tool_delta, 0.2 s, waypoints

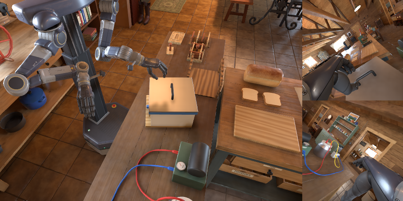R -305 773 601, 15 82 -55, 23 -57 -79, 96, tips 15 -12 123, 21 106 124, 4 106 125, -13 107 122, -28 104 102. L 44 753 835, 44 89 -10, -89 45 4, 31, tips 15 -23 124, 21 -69 125, 4 -70 125, -13 -70 121, -28 -73 109. Base. Camera 1065, -1 76 65, 100 1 0

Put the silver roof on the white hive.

done
